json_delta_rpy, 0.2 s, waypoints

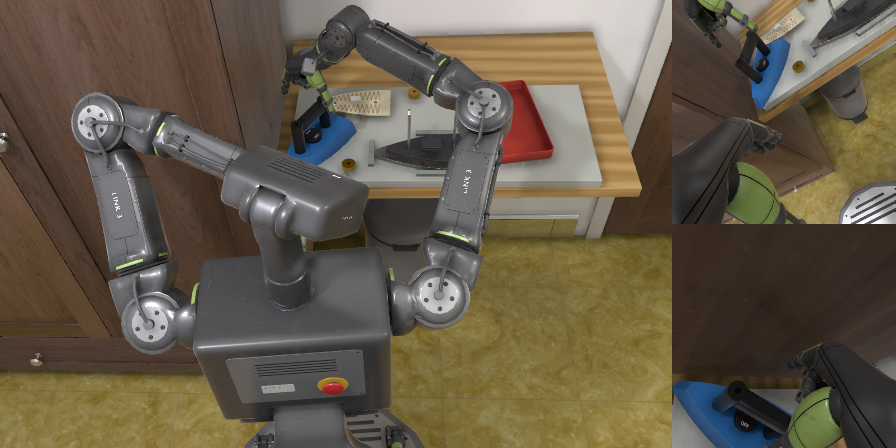R 552 -25 164, 0 1 -100, 60 80 0, 72, tips 15 -12 123, 15 106 124, 6 44 75, -10 40 66, -22 39 60. L 230 -7 132, -12 0 -99, -99 0 12, 96, tips 15 12 123, 21 -106 124, 4 -106 125, -13 -107 122, -28 -104 102. Base. Camera -554 -101 1074, 64 3 -77, -4 -100 -7

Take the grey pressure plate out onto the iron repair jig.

{"right": {"position": {"x": 0.3, "y": -1.1, "z": 0.9}, "grip": 0.65, "thumb": {"thumb_x": 0.0, "thumb_y": 10.0, "thumb_z": 2.0}, "index": {"index_x": 0.0, "index_y": -6.0, "index_z": 2.0}, "middle": {"middle_x": 0.0, "middle_y": -0.1, "middle_z": 0.0}, "ring": {"ring_x": 0.0, "ring_y": 0.0, "ring_z": -0.1}, "little": {"little_x": 0.2, "little_y": -0.1, "little_z": 0.1}}}
